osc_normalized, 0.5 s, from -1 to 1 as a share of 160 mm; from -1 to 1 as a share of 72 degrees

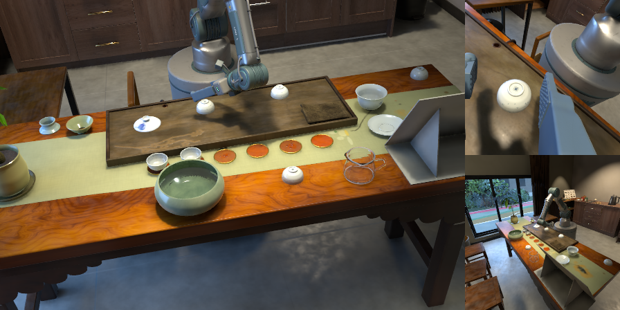R 288 -130 83, -86 -14 -50, -18 98 4, 81. Base. Camera 1690 -800 977, -70 36 -61, 50 86 -6

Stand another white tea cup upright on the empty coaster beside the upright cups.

[-0.101, -0.023, -0.285, 0.000, 0.000, 0.000, -0.80, 0.000, 0.000, 0.000]
